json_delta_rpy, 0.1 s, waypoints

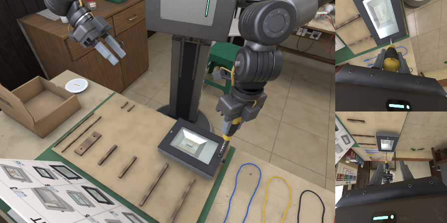R 462 -138 307, 7 72 -70, -99 -4 -14, 44. L 549 237 209, 0 1 -100, -67 75 0, 32. Base. Camera 938 155 651, -65 -18 -74, -29 96 3

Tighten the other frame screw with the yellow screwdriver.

{"right": {"position": {"x": 1.1, "y": 1.4, "z": -0.3}, "rotation": {"roll": 0.0, "pitch": 0.0, "yaw": 0.3}}, "left": {"rotation": {"roll": -0.7, "pitch": 0.2, "yaw": 4.5}, "grip": 0.00}, "base": {"forward": 0.4, "left": 0.0, "turn_left": 0.0}}
